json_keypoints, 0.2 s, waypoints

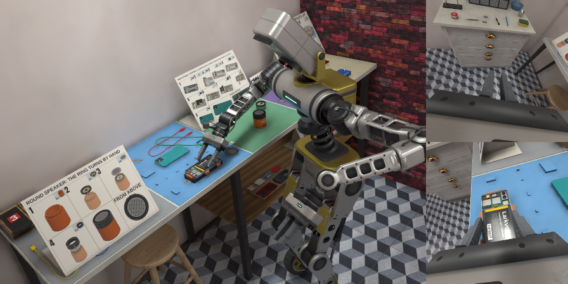R 395 -271 49, 74 28 -61, 35 -94 0, 63. L 450 453 227, 80 7 -59, 9 -100 0, 14. Base. Camera 877 1229 1125, -28 -80 -53, -90 41 -13
{"right": {"points": [306.3, -305.3, 121.8, 380.7, -232.5, 49.1, 410.2, -310.3, 49.0]}, "left": {"points": [353.3, 444.4, 298.5, 451.2, 436.1, 227.4, 448.0, 470.2, 227.3]}, "base": [0.0, 0.0, 0.000]}

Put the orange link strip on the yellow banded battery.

{"right": {"points": [308.3, -307.2, 133.2, 382.6, -234.7, 60.1, 412.2, -312.5, 60.4]}, "left": {"points": [353.0, 445.4, 298.3, 451.1, 436.2, 227.7, 448.2, 470.4, 227.6]}, "base": [-0.7, 0.0, 0.000]}
